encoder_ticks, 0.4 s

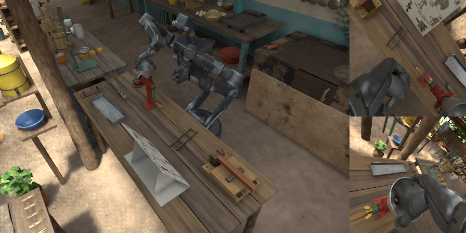R joints 146 1 -105 86 -75 102 -62, 460 17 318, 1 -1 -100, 72 -70 1, 96, tips 16 -20 119, 21 111 120, 4 105 125, -13 104 122, -28 103 103. L joints 137 72 -87 116 -64 98 -41, 398 254 331, 19 -78 -60, -20 -63 75, 0, tips 21 -44 81, 18 -47 124, 6 -44 75, -10 -40 67, -22 -39 60. Torso joints 184. Base. Camera 1101 1326 1171, -40 -62 -67, -81 58 -5
3709,2065,856,3032,1194,3211,1347,96,16,-20,119,21,111,120,4,105,125,-13,104,122,-28,103,103,3607,2870,1059,3363,1323,3163,1585,0,21,-44,81,18,-47,124,6,-44,75,-10,-40,67,-22,-39,60,184,0,0,2048

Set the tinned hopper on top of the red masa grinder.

3705,2065,855,3039,1192,3208,1354,96,12,-12,121,20,101,124,5,93,126,-13,100,123,-28,103,103,3607,2870,1059,3363,1323,3163,1585,0,21,-44,81,18,-47,124,6,-44,75,-10,-40,66,-23,-38,59,185,0,0,2048
